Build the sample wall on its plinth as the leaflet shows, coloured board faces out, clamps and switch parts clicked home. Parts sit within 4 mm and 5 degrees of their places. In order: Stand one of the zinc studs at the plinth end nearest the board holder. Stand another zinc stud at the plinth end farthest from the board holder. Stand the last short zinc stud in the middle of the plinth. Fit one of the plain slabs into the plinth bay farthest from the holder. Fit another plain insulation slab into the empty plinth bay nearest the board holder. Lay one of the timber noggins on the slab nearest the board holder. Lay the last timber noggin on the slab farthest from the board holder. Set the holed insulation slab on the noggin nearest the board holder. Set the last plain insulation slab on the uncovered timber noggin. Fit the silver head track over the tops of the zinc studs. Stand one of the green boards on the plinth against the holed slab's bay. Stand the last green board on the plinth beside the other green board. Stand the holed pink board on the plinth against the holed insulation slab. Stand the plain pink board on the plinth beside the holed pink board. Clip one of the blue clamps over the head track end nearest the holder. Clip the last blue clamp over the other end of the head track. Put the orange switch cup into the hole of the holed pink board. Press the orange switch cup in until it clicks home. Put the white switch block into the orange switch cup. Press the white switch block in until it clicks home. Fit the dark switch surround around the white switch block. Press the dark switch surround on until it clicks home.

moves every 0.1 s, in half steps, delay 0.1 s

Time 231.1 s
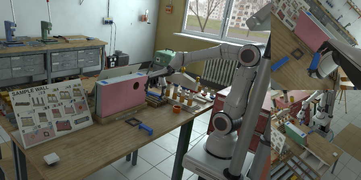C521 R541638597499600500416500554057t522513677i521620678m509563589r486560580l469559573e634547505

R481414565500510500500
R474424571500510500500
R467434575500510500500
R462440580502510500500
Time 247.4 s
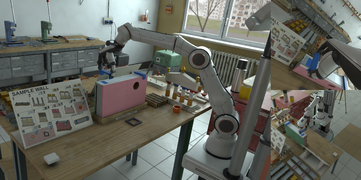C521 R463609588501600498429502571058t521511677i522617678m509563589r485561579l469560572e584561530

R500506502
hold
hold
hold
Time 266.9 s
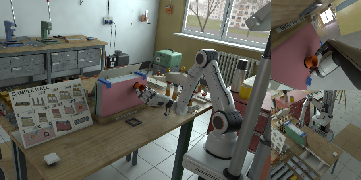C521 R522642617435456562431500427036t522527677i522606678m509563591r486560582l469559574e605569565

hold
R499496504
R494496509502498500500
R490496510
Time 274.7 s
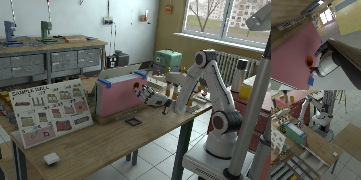C521 R520641619434456561432499426035t521528677i523606678m508562606r486557594l470555585e604570565

hold
hold
hold
hold
R495478475512498498500t500496500i499504500
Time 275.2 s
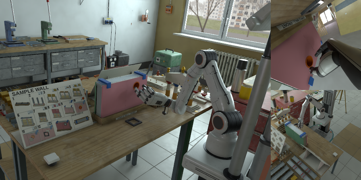C521 R520641619434456561432499426035t521528677i522605678m509562606r486557594l470555585e604570565

R487460450525494493500t500494500i499506500
R484456434533492491500
R485464432533492491500
R485468428535492493500
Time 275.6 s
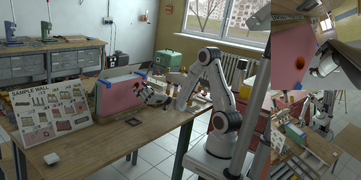C521 R517634608429449549436517425043t521522677i521611678m509562606r486557594l470555585e606564559

R487474427538492494500
R487478429536488494500
R485480430536486494500
R482486432535486493500
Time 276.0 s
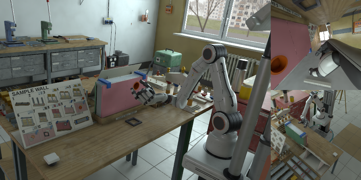C521 R514628591424442530442540429043t521522677i521611678m509562606r486557594l470555585e608558549

R478490433535484493500
R476494438534482495500
R475498440534482495500
R472500445534482495500
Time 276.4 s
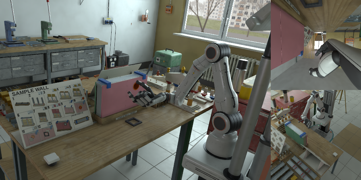C521 R508626575420441505452560436043t521522677i521611678m509562606r486557594l470555585e609555542

R470500447533482493500
R469502451533480493500
R470504453534480495500
R466504456534482495500
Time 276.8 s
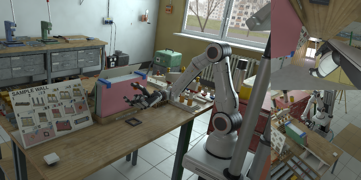C521 R501627562419446478463577448043t521522677i521611678m509562606r486557594l470555585e608553538

R467504458532482495500
R465506462532482495500
R464508467534482495500
R463504469534484497500
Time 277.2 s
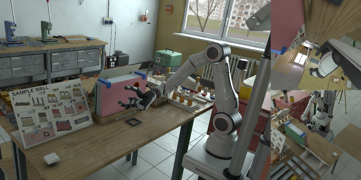C521 R493629552422457455471589465043t521522677i521611678m509562606r486557594l470555585e607553535

R461504469534484497500
R461504471534484497500
R460504474535486499500
R457502472535486499500
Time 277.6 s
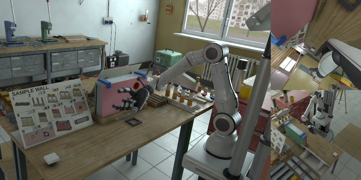C521 R484632544429472435475596486043t521522677i521611678m509562606r486557594l470555585e604553533

R455502471533484499500
R453502471535484499500
R453504471535486499500
R453504469535486501500
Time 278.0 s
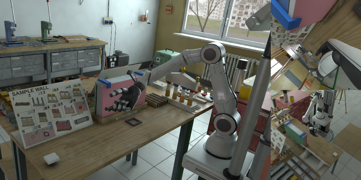C521 R474634537438491422475597509043t521522677i521611678m509562606r486557594l470555585e600554532

R452506467533484501500
R450506466533484499500
R445508465535486499500
R445510461535486501500
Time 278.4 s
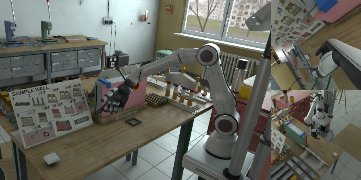C521 R463637529449512415473592529043t521522677i521611678m509562606r486557594l470555585e594556530

R444514459535484499500
R443518455535486499500
R441522451535486499500
R441528445535486499500
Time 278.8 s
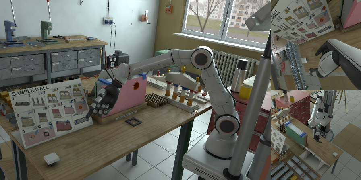C521 R451642519460535415468581549043t521522677i521611678m509562606r486557594l470555585e586559526

R441532443536488496500
R442534441536488498500
R442532439535488501500
R446530438533488503500
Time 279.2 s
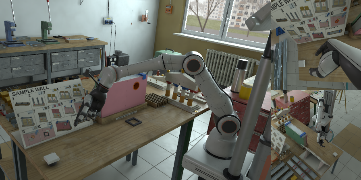C521 R438651507470558424463566565043t521522677i521611678m509562606r486557594l470555585e575566520

R447528436534486505500
R453526434536486505500
R457524433536486507500
R466520438534486507500
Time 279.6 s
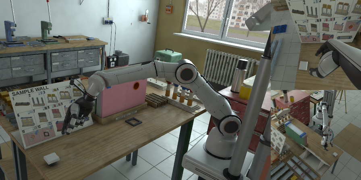C521 R426658493476575439453546575043t521522677i521611678m509562606r486557594l470555585e565575512

R471520443534486505500
R479522447533486503500
R486522452533484503500
R488518455533486503500
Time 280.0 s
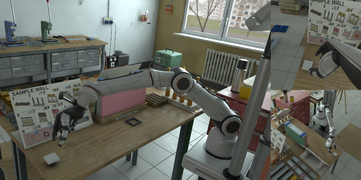C521 R420664481480588457442525578043t521522677i521611678m509562606r486557594l470555585e558583502

R489516457534486505500
R489518459532488505500
R491520465528490506500
R496512480517494503500
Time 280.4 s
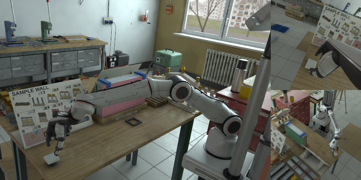C521 R418669473481596478434504575043t521522677i521611678m509562606r486557594l470555585e555590493

hold
R502496502
hold
hold
hold
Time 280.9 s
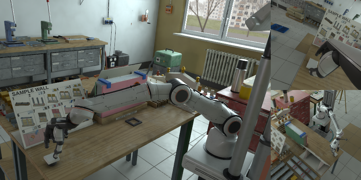C521 R417670472480597483433499574043t521522677i521611678m509562606r486557594l470555585e554593490

hold
R505498503
hold
hold
hold
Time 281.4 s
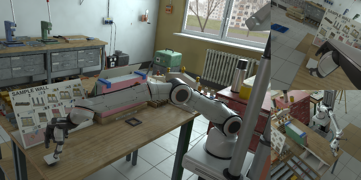C521 R417670472480597483433500574043t521522677i521611678m509562606r486557594l470555585e555592490

R502518502500502502500
R502540502
R504546499
R504536499
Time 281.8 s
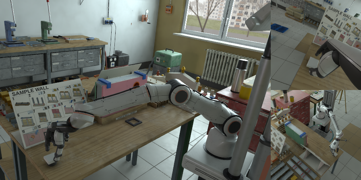C521 R417676473480596483433499575043t521522677i521611678m509562606r486557594l470555585e554593490

R502518502
hold
R502496502
hold
Rt500505500i500496500
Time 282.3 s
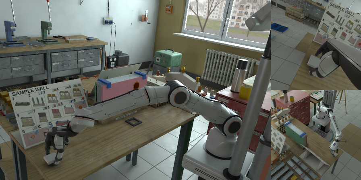C521 R417680473480596483433499575043t521522677i521611678m509562606r486557594l470555585e553595490

Rt500511500i500491500
Rt500513500i500487500
Rt501505499i501494499m500500499r500500499l500500499
Rt502514497i502485497m500500496r500500497l500501497
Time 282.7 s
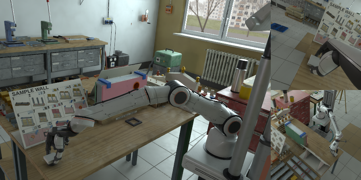C521 R417680473480596483433499575030t521531677i521603679m509562605r486557594l470555585e553595490

Rt502527493i503473493m500499495r500500496l501501496
R502492502t503535490i504467490m500500495r500500496l501501496
R505472505498502500500m500500495r500500496l501501496
R509450512494504499500t503535490i505466490m500500496r500500496
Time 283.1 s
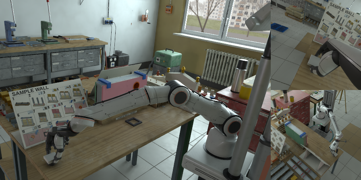C521 R417680473480596483433499575027t521533676i522601678m509562600r486557589l470557580e553595490

R521438530484510499500i504466490m500500496r500501496l501501497
R534444546473518498500m500500496r500501496l500501497
R541446557469522498500m500500496r499501496l500501497
R543450556469522498500m500500496r499501496l500501497
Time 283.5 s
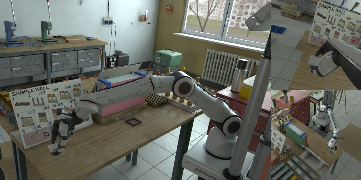C521 R422667480478593471441511580027t521533676i521601678m509562594r486558584l470558576e558585495

R547454556469522500500m500501496r499501497l500501497
R548458553469522500500
R551462557469522498500m500502498r500502498
R552466561471524498500
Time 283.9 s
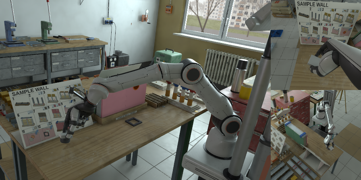C521 R431658490471584455455530584028t521533676i521601678m509563590r486559581l469559573e568572504

R554472562471524496500
R556478562471522496500
R559482567472522496500
R562484569472524496500
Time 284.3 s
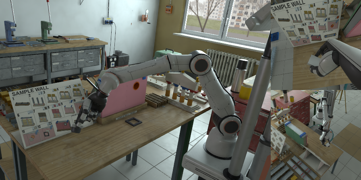C521 R442652504462573443471549582028t521533676i521601678m509564589r486560580l469559573e578563511

R563486566470524494500
R561488565471522496500
R561490565471522496500
R560490563471522498500
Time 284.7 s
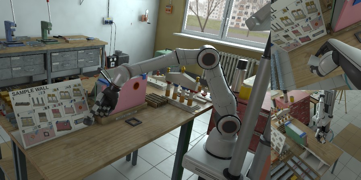C521 R454648518452560436487568573028t521533676i521601678m509564589r486560580l469559573e589556517

R558490559471522500500
R555490558471522500500
R552492554471522500500
R549492549471522500500
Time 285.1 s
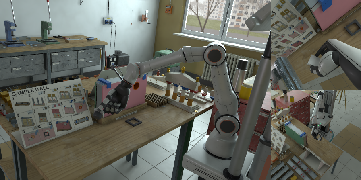C521 R465645531440545433499582557028t521533676i521601678m509564589r486560580l469559573e599553521

R546492543472522502500
R544492542471524500500
R541492540473526500500
R539494539473526500500t502534490r499501499
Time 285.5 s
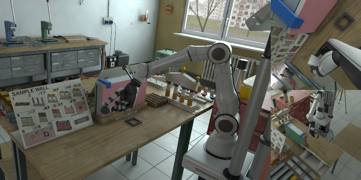C521 R474643542428530437507593537028t521533676i521601678m509564589r486560580l469559573e605551523

R539494537474526502500
R536494533474524502500
R535496531474524502500
R535496531473526500500
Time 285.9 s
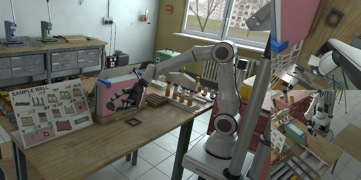C521 R481641550416518448511598515028t521533676i521601678m509564589r485561580l469559573e610550523

R535498529471526500500
R533496528472524502500
R531498528474524502500
R531498528473524500500
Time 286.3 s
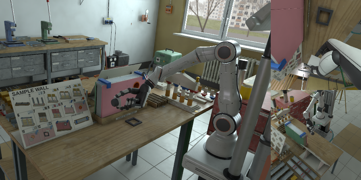C521 R488641558407508463512599491028t521533676i521601678m509564589r485561580l469559573e614549523

R532498526471524500500
R532498524471524500500
R530500524471524500500
R530500526472524502500
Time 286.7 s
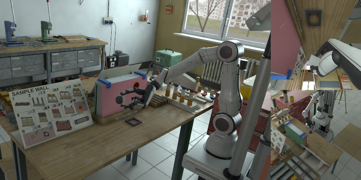C521 R494640565402502480509594468028t521533676i521601678m509564589r485561580l469559573e617548523

R532500524472524502500
R529500522472524502500
R530500524472524502500
R530498524472524502500
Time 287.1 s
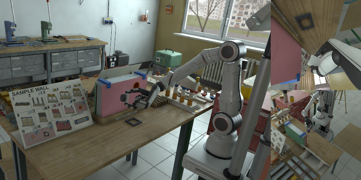C521 R500640571400499499500585447028t521533676i521601678m509564589r485561580l469559573e619548523

R530498526472524502500
R530500526472524504500
R528498527472524504500
R528498527472524504500
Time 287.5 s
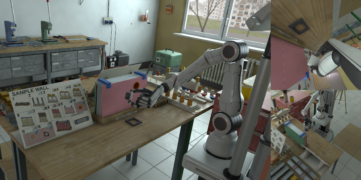C521 R507640578402499518487571431028t521533676i521601678m509564589r485561580l469559573e621548522

R529498529473524506500
R529498529473524506500
R529496529473524506500
R529496529473524506500
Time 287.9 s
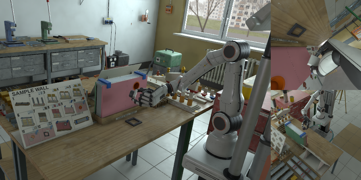C521 R513640586407502536471554421028t521533676i521601678m509564589r485561580l469559573e623548522

R527496533473524506500
R526498535471524506500
R524498536471522506500
R522496538473524506500
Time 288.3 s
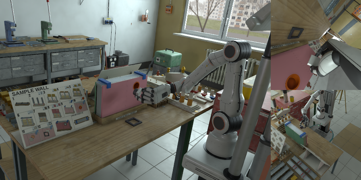C521 R519640594414508551455534418028t521533676i521601678m509564589r485561580l469559573e624548521

R519494543473524506500
R516496548470524504500
R511496551472522504500
R505494554473522506500
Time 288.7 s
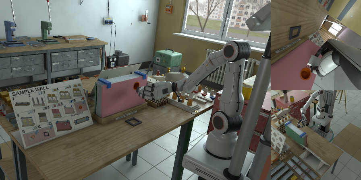C521 R524640605424518562440514422028t521533676i521601678m509564589r485561580l469559573e624548523

R495494554477518507500
R486496550485512505500
R488498529494506501500
hold
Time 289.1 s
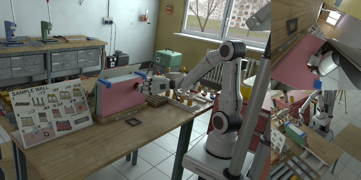C521 R522640617430526567431499428028t521533676i521601678m509564589r485561580l469559573e621549528

hold
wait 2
R502498500
hold
R498498502500502502500
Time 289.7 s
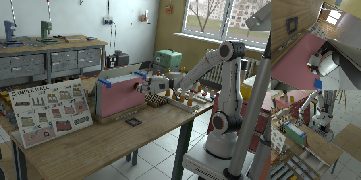C521 R522640617430526567431500428028t521533676i521601678m509564589r485561580l469559573e621549529

R493496508498502502500
R492498510
R492496512
R490498510
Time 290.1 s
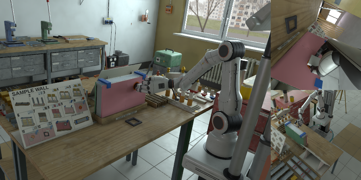C521 R521640618431526567430499429028t521533676i521601678m509564589r485561580l469559573e620549530

R488498513
R487498515
R485498515
R488500511
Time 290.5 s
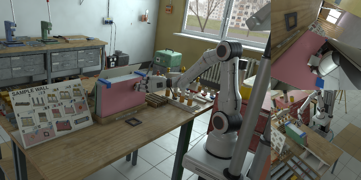C521 R518639621431526567430499429028t521533676i521601678m509564589r485561580l469559573e619550533

hold
hold
hold
hold
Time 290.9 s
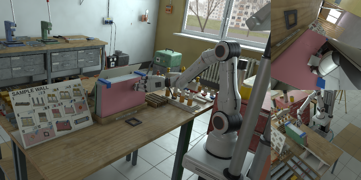C521 R516639623431526568430499429028t520533676i521601678m509564589r485561580l469559573e618551534

hold
R500498500
hold
R493498508
R486500513
R483500516
R478500523
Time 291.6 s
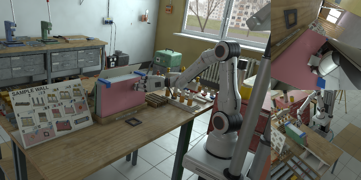C521 R516640623431526568429499429028t520533676i521601678m509564589r485561580l469559573e617551535

R473500528
R470500533
R469500535
hold
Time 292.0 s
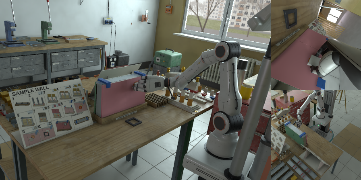C521 R516639623431525568429499429028t521533676i521601677m509564589r485561580l469559573e617551535

hold
hold
R482500522
R491498514
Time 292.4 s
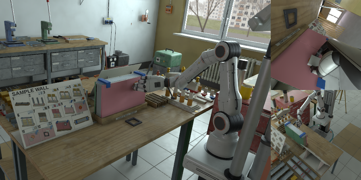C521 R515640623431525568429499429029t521532676i521601677m509564589r485561580l469559573e617551535

R497498507
R499498504
R499498504
hold
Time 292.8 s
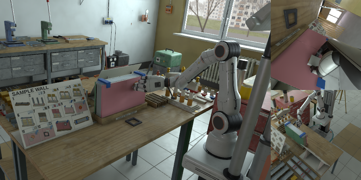C521 R516639623431525568429499429028t521533676i521601678m509564589r485561580l469559573e617551534

R499498504500500500500
hold
hold
hold
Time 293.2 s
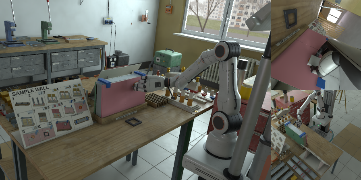C521 R516639623431525568429499429028t521533676i521601678m509564589r485561580l469559573e618551534

hold
Rt503529493i505471492
Rt501512498i502488498
Rt500499500i499500500
R498500502t500499500i499501500
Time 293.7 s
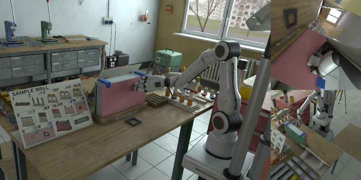C521 R516639623431525568429499429029t521532676i522601678m509564589r485561580l469559573e618551534

Rt500498500i500501500
Rt500498500i500502500
Rt500495500i500504500m500500501r500500501l500500501
Rt500492501i500507500m500499507r501497504l500500504
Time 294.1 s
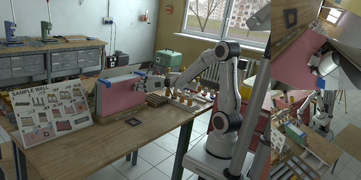C521 R516639623431525568429499429032t521531676i521604678m509564589r485561580l469559573e618551534

Rt500491501i500508500m500497510r500497509l501497507
Rt501491501i501507500m500498511r500500506l501498505
Rt500492501i500501500m500500508r500499504l501496505
Rt500493501i500498500m500501506r500500503l501498504
